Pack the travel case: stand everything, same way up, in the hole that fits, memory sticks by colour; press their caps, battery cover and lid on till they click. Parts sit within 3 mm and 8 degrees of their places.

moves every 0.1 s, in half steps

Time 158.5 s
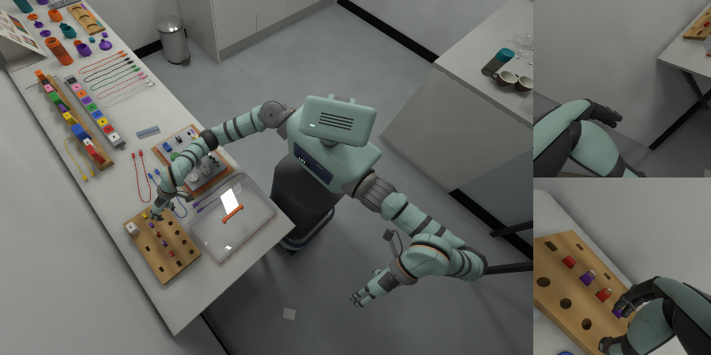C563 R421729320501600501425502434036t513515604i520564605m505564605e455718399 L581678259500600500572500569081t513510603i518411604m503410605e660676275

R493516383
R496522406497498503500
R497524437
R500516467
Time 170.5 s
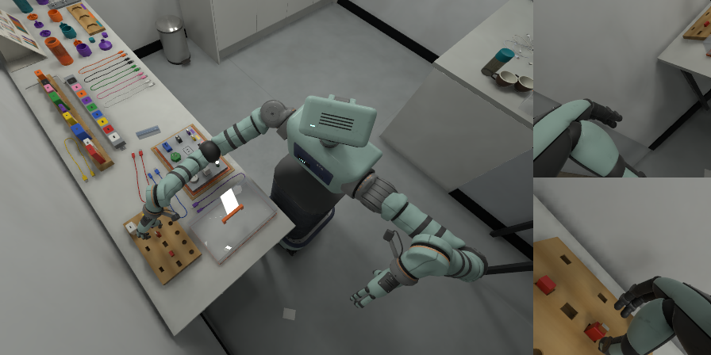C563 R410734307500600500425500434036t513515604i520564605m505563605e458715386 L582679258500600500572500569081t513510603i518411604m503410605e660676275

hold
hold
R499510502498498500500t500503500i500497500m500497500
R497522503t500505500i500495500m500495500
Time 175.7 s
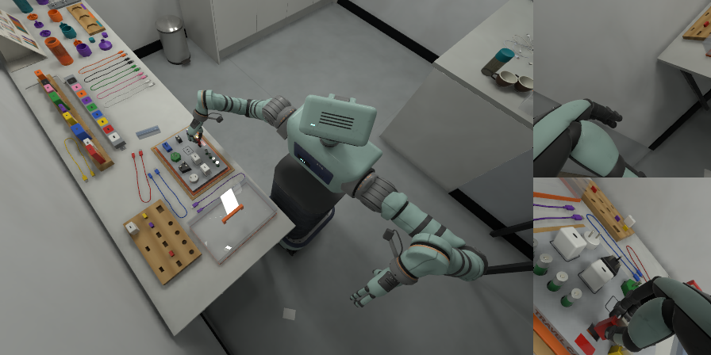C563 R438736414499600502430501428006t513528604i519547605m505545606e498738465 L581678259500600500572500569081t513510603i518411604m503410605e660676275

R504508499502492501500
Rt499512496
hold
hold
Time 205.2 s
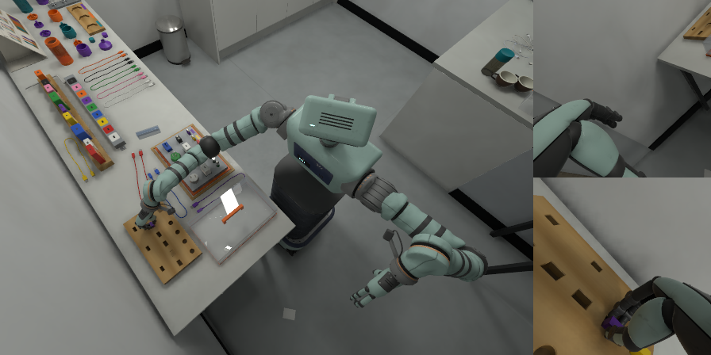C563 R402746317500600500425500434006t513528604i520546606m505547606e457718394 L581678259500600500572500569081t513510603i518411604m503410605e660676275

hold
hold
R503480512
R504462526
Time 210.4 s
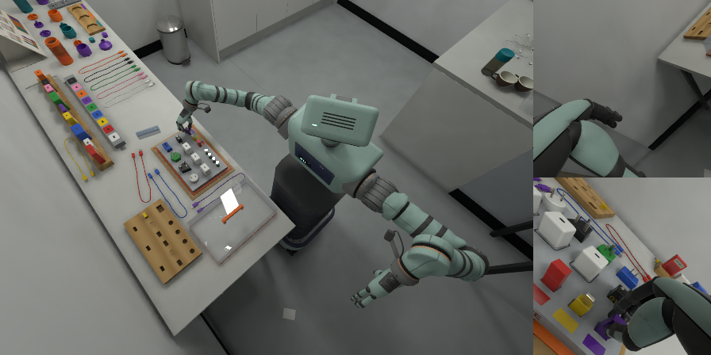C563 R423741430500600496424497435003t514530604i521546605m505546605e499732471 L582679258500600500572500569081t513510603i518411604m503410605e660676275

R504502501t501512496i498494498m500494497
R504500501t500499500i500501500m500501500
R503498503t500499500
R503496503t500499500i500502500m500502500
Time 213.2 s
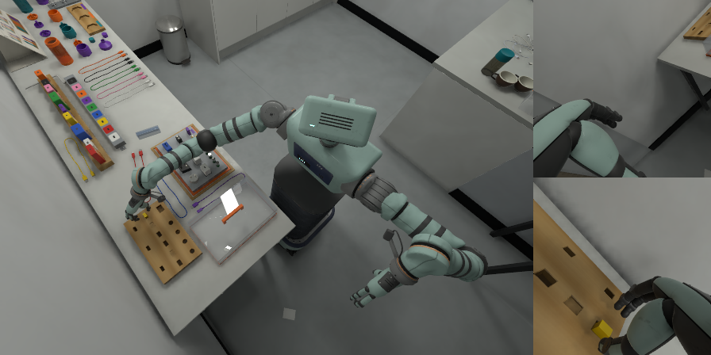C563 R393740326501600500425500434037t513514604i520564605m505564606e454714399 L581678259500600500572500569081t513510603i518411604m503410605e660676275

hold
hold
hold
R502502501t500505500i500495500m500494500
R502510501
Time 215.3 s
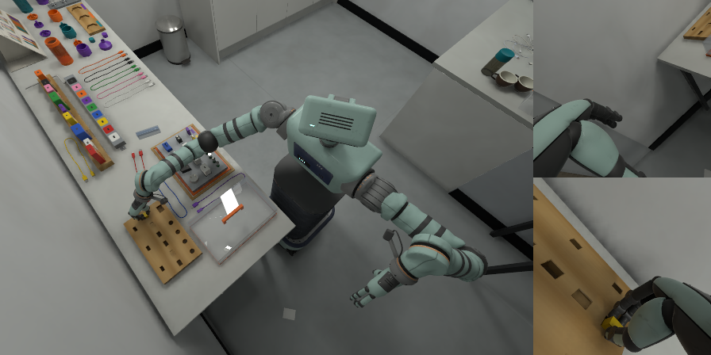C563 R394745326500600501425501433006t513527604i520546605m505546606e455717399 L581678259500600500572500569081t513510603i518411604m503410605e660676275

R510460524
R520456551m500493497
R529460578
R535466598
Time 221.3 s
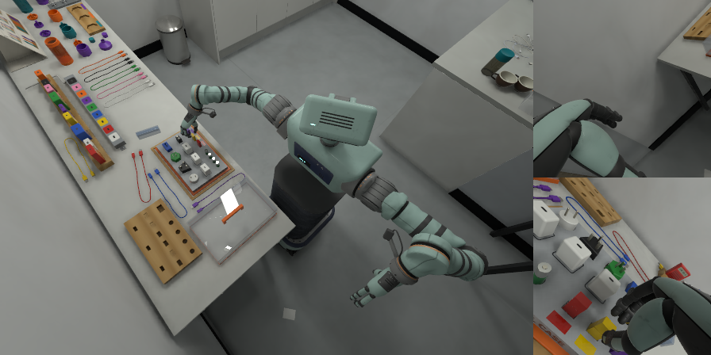C563 R429735422500600501422501437023t513520605i520556605m505556605e499727475 L581678259500600500572500569081t513510603i518411604m503410605e660676275

R459446508500540500500t500485500i500517500m500517500
R434462509498562500500t500491500
R425478512498570500500
R425490513500572502500e445462484
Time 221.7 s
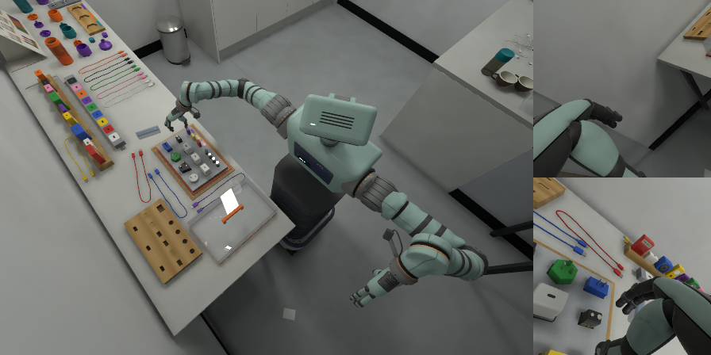C563 R415728424501600500403501478048t513509605i520570605m505570605e488716476 L581678259500600500572500569081t513510603i518411604m503410605e660676275

R426498515500572502500e443464476
R423504514500572502500e440456471
R423508512500572502500e438454465
R425510512500572502500e436456453
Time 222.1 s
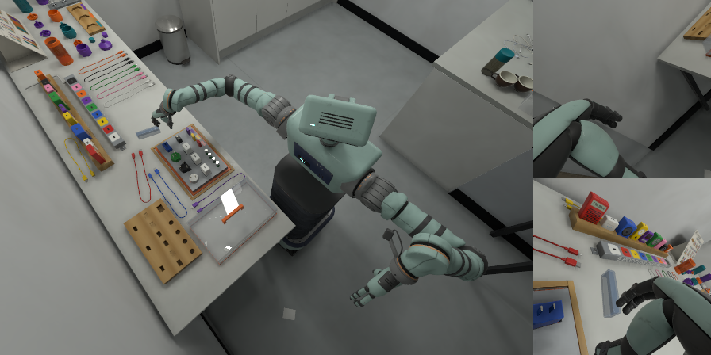C563 R398730427501600500405501532048t513509605i520570605m505570605e475707470 L581678259500600500572500569081t513510603i518411604m503410605e660676275

R425514513500572502500e438464445
R424516516501572504500e436478429
R424522516501572504500e436500412
R429526513500568502500e441514399
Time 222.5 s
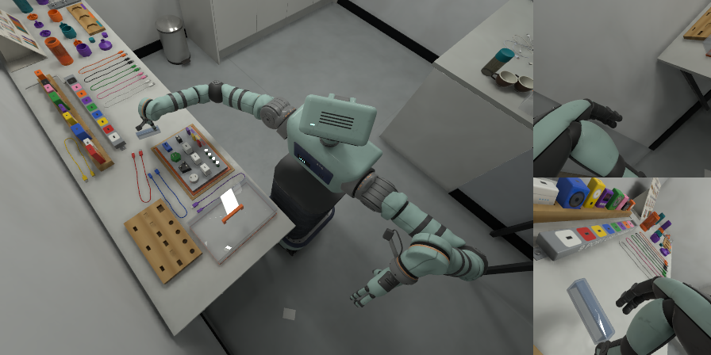C563 R381734431501600500435501576049t513509605i520570605m505570605e461702454 L581678259500600500572500569081t513510603i518411604m503410605e660676275

R444532507500554502500
R462532503500538502500
R484520502500520502500
R498506500
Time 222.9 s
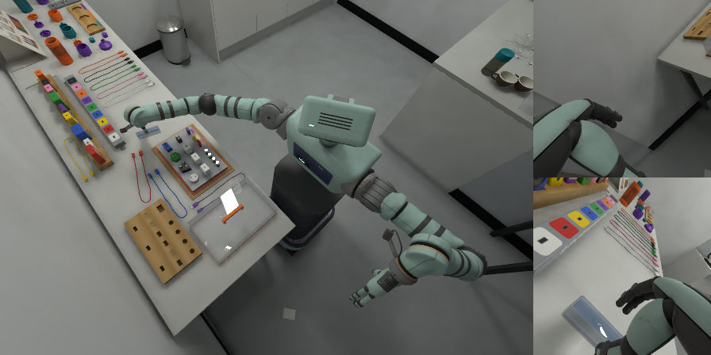C563 R374740431500600499456501590049t513509605i520570605m505570605e454704439 L581678259500600500572500569081t513510603i518411604m503410605e660676275

hold
hold
hold
hold
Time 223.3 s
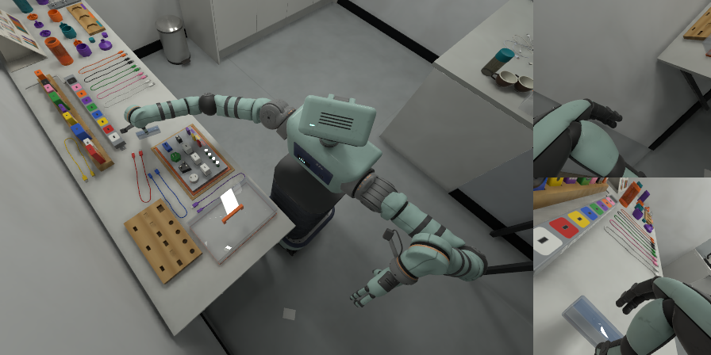C563 R374740431500600500456500590049t513509605i520570605m505570605e454704439 L581678259500600500572500569081t513510603i518411604m503410605e660676275

R502506500t500507500i500495500m500495500
R502514501502500501500
R502522501i500495500m500495500
R502526500t499504500i500495500m500495500
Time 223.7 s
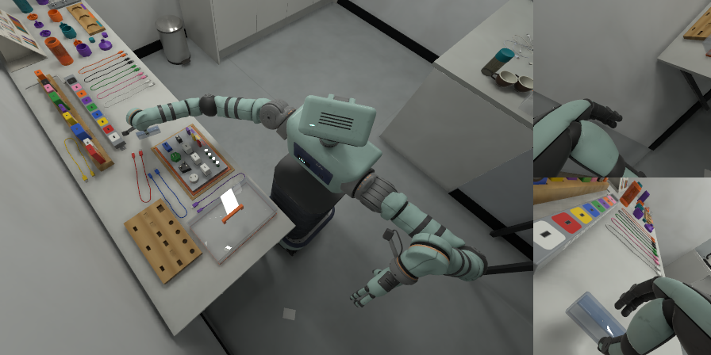C563 R374745431500600501456499590037t513515605i520565605m505565605e454706439 L581678259500600500572500569081t513510603i518411604m503410605e660676275

R502522500t499504500i500495500m500495500
R502514501t500504500i500495500m500495500
Rt500504500i500495500m500495500
R504498501t500504500i500495500m500495500
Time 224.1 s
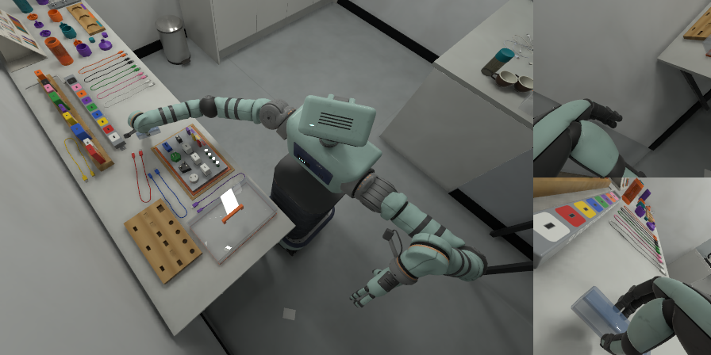C563 R374748431500600501456499590027t513519605i520559605m505559605e454707438 L581678259500600500572500569081t513510603i518411604m503410605e660676275

Rt500504500i500495500m500495500
Rt500505500i500495500m500495500
Rt500505500i500495500m500495500
Rt500500499i500497500m500499500
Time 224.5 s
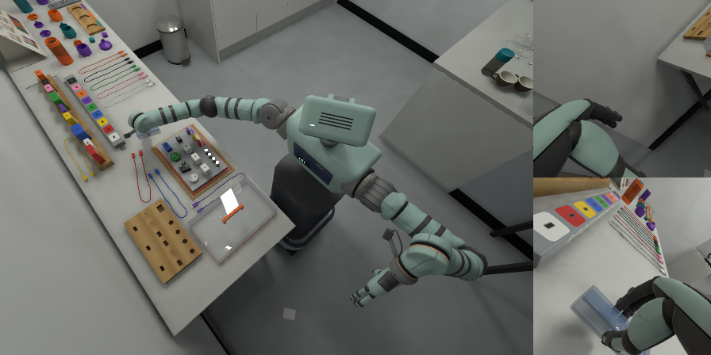C563 R374748431500600501456499590020t513522605i520554606m505554606e455707438 L581678259500600500572500569081t513510603i518411604m503410605e660676275

Rt500506498i500498499m500498499
Rt501513496i499496498m500495497
Rt502518495i499494498m500493497
Ri499493498
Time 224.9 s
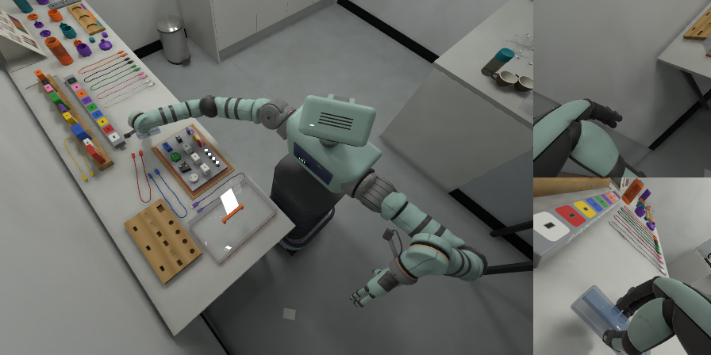C563 R374748431500600501456499590018t513524604i520554605m506554605e455707438 L581678259500600500572500569081t513510603i518411604m503410605e660676275

R502490501
R502460501i499492498m499492497
R502424500
R502394500
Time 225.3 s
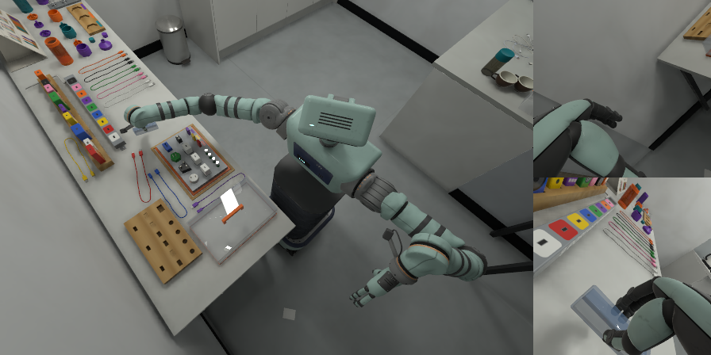C563 R374737431499600501456499590017t513524604i520554605m505554605e454704439 L581678259500600500572500569081t513510603i518411604m503410605e660676275

R502378501
R502382501
R502404501
R502446501
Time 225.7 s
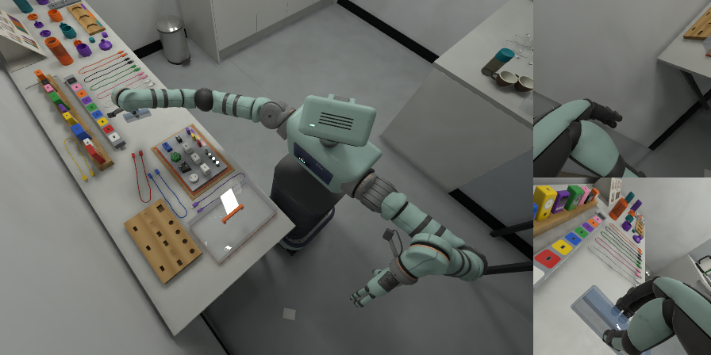C563 R374714431499600500456499590017t513524604i520554605m505554605e451695436 L581678259500600500572500569081t513510603i518411604m503410605e660676275

R502482501
R502496501
hold
B500501501
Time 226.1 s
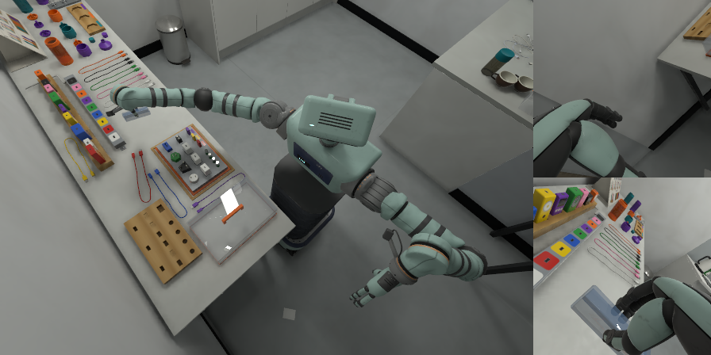C563 R374714431500600501456499590017t513524604i520554605m505554605e451694436 L581678259500600500572500569081t513510603i518411604m503410605e660676275

B496506509
B489517525
B482528542
B477536554
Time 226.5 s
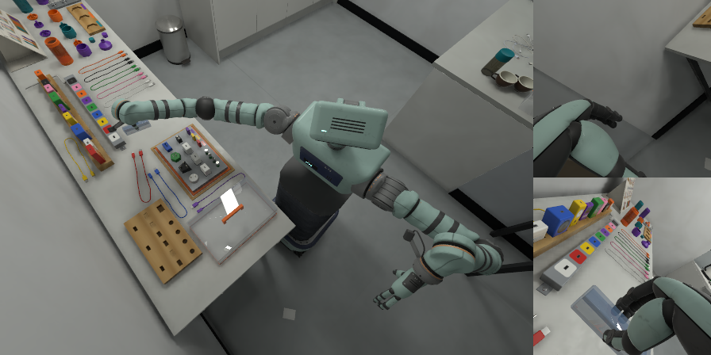C563 R379715410500600500447500585017t513524604i520554605m505554605e456694425 L602678257501600500565500576081t513510603i518411604m503410605e676677279

B474540561
B473541563
B475537557
B480531547
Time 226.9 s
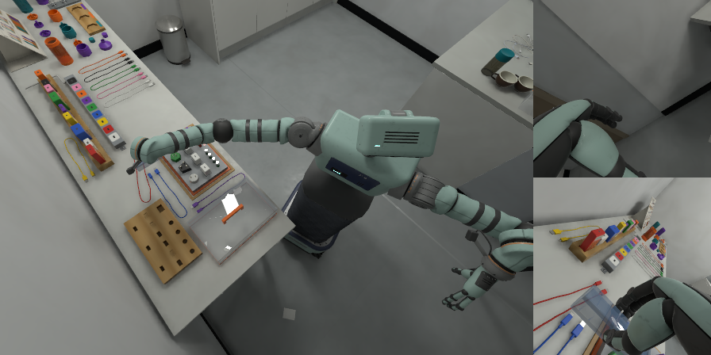C563 R401713369499600501433499574017t513524604i520554605m505554605e471694397 L648679259500600500551500586081t513510603i518411604m503410605e714677294

B487521532
B494509514
hold
Rt501515495m500493497
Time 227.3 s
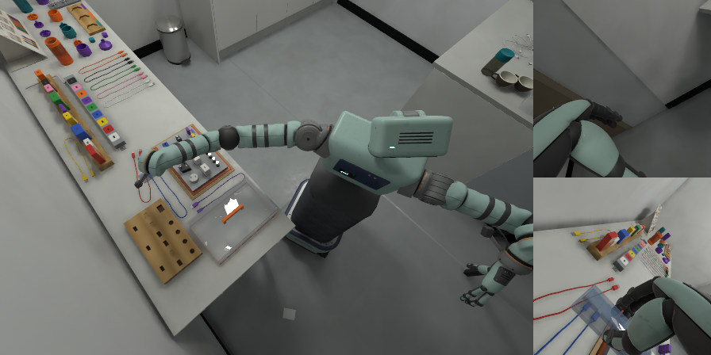C563 R405714361499600501430499571017t513524604i520554605m505554605e477694389 L655678261500600500547500588081t513510603i518411604m503410605e725676300

hold
hold
hold
hold
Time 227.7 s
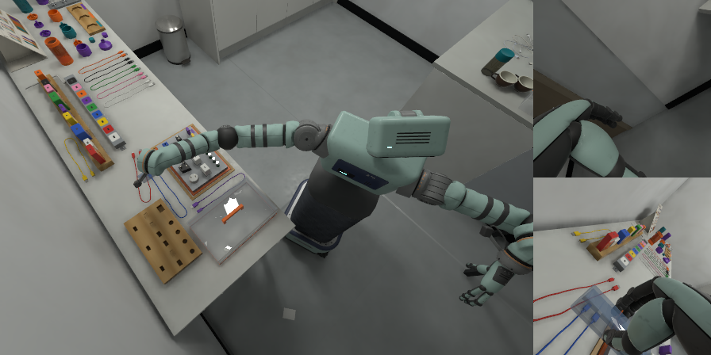C563 R405714361499600501430499571017t513524604i520554605m505554605e477694389 L656678261500600500547500588081t513510603i518411604m503410605e725677301

hold
hold
R515500511500488500500t501518495i499490497m500491497
R532502523500474500500t502524491i498487495m500488495
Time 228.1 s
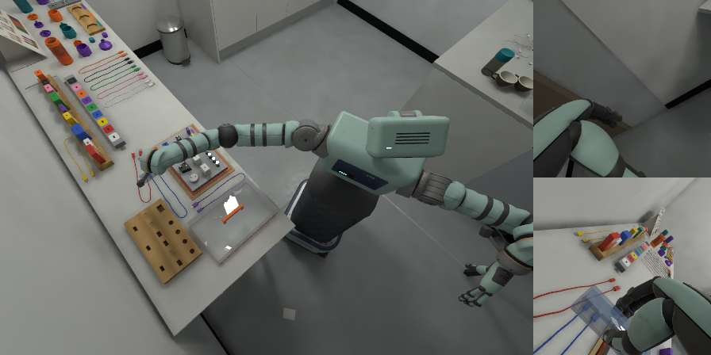C563 R407714362499600501426499567017t513524604i520554605m506554605e477695392 L655678261500600500547500588081t513510603i518411604m503410605e725676301

R548504536498460500500
R561508543498450499500t502526490i498486495m499487494
R573512547500438498500e538536616
R579514549501432498500t503526490e550566601
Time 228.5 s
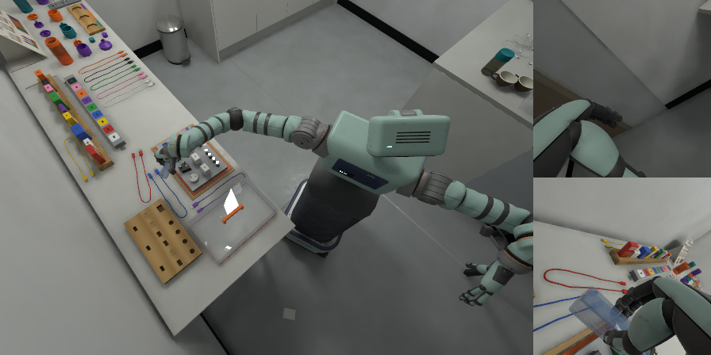C563 R420717371499600500405499532017t512524604i521552605m506553605e483701417 L656678261500600500547500588081t513510603i518411604m503410605e725676301

R583514556501430498500e562584588
R584516558501428498500
R582518561501428498500
R582520561501430498500
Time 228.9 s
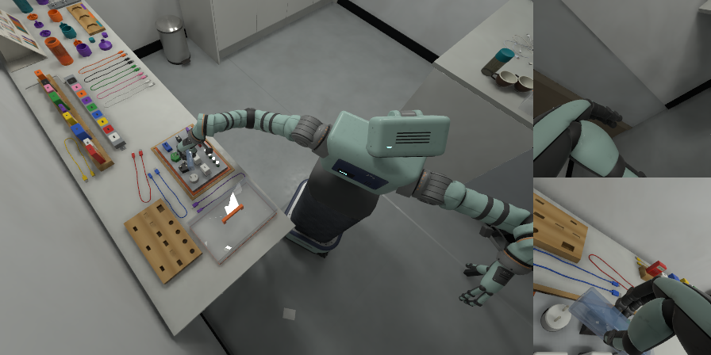C563 R438721384499600500402499478017t512524604i521552605m506553605e498719434 L655678261500600500547500588081t513510603i518411604m503410605e725676300

R582526559500430498500t505527489e579568537
R578530553500432498500e576562525
R563536543501444498500e563548516
R544536531501462498500
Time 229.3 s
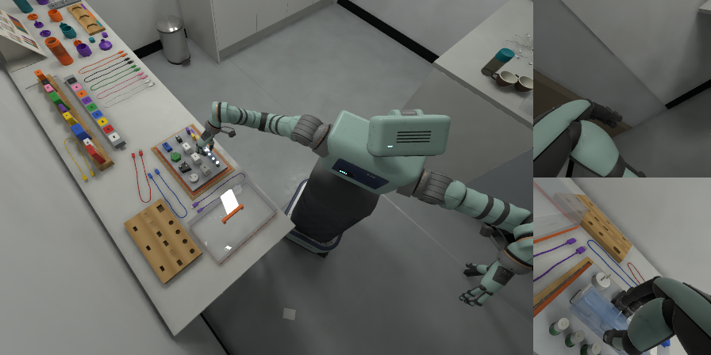C563 R453729394499600500421499438016t512524604i521553605m506553605e514732440 L656678261500600500547500588081t513510603i518411604m503410605e725676301

R522522515501480498500
R507506504
hold
hold
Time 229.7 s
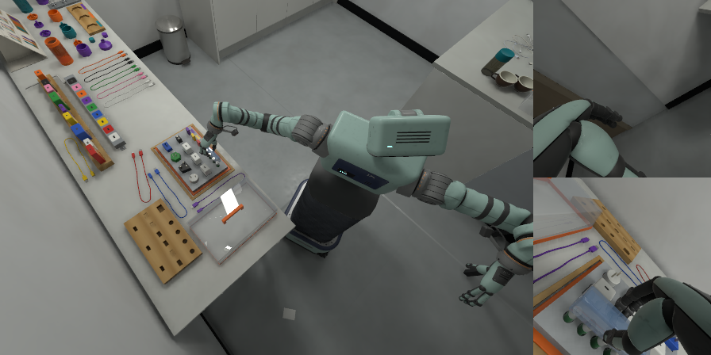C563 R455731395500600500425500434016t512524604i521553605m506553605e517734440 L655678261500600500547500588081t513510603i518411604m503410605e725676300

R501504504497506507500
R501512504495512512500
R500514502496510507500
R500514502t505526490i497487495m498487494
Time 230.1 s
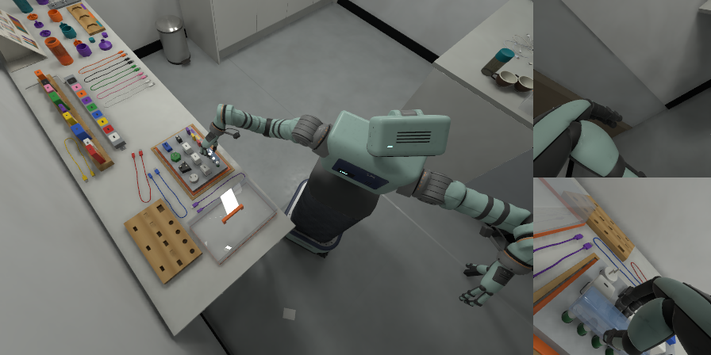C563 R455734395495600498421495439016t512524604i521553605m506553605e521740437 L656678261500600500547500588081t513510603i518411604m503410605e725676300

R500516502
R500516502
R502516501e508518484
R502518501
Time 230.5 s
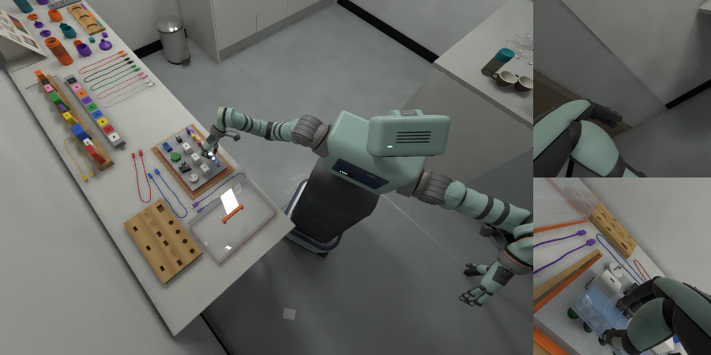C563 R455738395495600498421495439017t513524604i520553605m505553605e523743435 L656678261500600500547500588081t513510603i518411604m503410605e725676300

R500518500
R500516502
R500508502
R500502502
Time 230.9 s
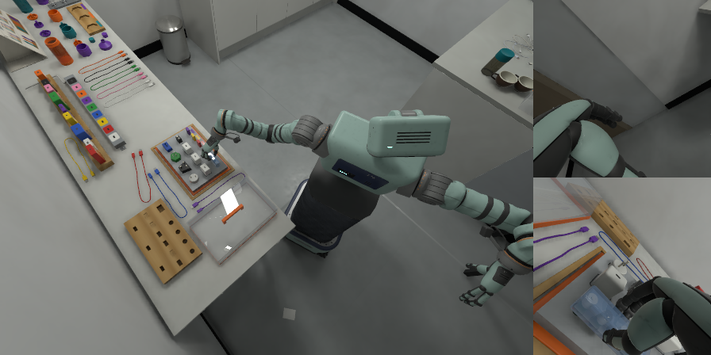C563 R455741395495600498421495439016t513524604i520553605m505553605e525745432 L656678261500600500547500588081t513510603i518411604m503410605e725676300

hold
hold
R499506502t506537481i497481492m500482491
R497514505500500502500t506540477i497479490m500480489
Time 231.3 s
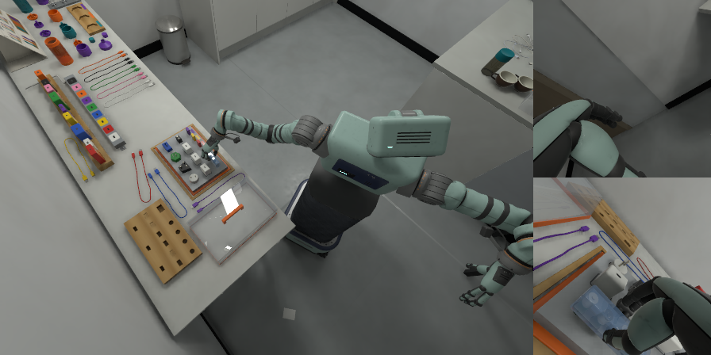C563 R455741395495600498421495438016t513524604i519553605m508553605e525746432 L656678261500600500547500588081t513510603i518411604m503410605e725676300

R495518505t507541476i497478490m498479489
R493522506
R491522506t506541476
R493522504i495479491
